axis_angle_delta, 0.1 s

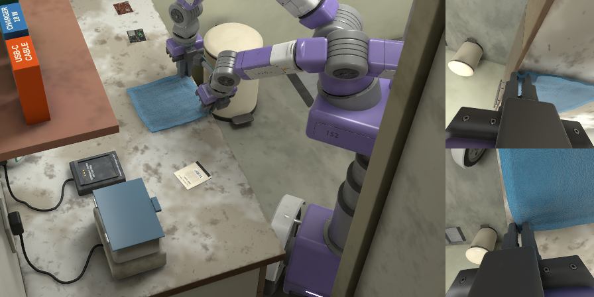R 1 -590 855, -2 -3 -100, 77 -64 1, 11. L 107 -471 859, -24 -33 -91, 79 -61 1, 11. Camera 1368 25 2164, -64 -23 -74, -37 93 4

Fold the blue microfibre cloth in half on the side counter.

right position: 0.0 0.1 -0.2; rotation: 0.84 0.53 -0.06 0.2; gripper: 0.9
left position: -0.1 0.0 -0.2; rotation: 0.92 0.37 -0.09 0.6; gripper: 0.9
